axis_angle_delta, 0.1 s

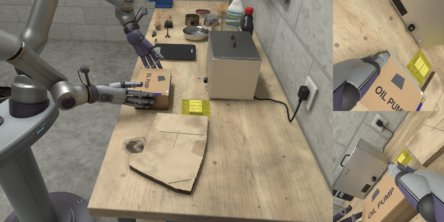R 461 268 990, -9 99 -9, 95 6 -32, 39, tips 61 114 82, 34 164 98, 6 177 101, -23 166 98. L 482 369 1028, 47 -85 -24, -36 -44 82, 38, tips 61 -114 82, 34 -162 101, 5 -175 104, -23 -164 102. Camera 975 -512 1536, -33 73 -60, 91 42 0

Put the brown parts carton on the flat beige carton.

right position: -0.7 1.1 1.7; rotation: 0.32 0.16 0.93 3.4; gripper: 2.5; thumb: 0.0 0.0 -0.1; index: 0.0 -0.3 0.5; middle: 0.0 -0.6 0.9; ring: 0.1 -0.5 0.7
left position: 0.3 -1.2 1.9; rotation: -0.86 -0.26 -0.45 3.2; gripper: 2.3; thumb: 0.0 0.0 0.0; index: -0.1 0.4 0.6; middle: 0.0 0.6 0.7; ring: 0.1 0.4 0.5
